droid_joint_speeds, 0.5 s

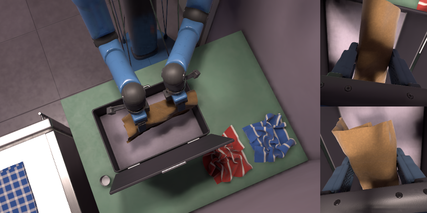R joints -4 0 122 -5 -111 -89, 449 -210 197, 19 -7 -98, -98 -3 -19, 72. L joints -40 12 106 -10 -111 -53, 438 -38 198, 20 5 -98, 98 2 20, 55. Torso joints 761. Base. Camera 674 -210 1339, -21 8 -97, 37 93 0

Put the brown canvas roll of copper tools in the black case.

[0.01, 0.00, 0.00, 0.00, 0.00, -0.01, 0.29, 0.00, 0.00, -0.01, 0.00, 0.01, 0.00, 0.48, 0.000, 0.000, 0.000, 0.000]
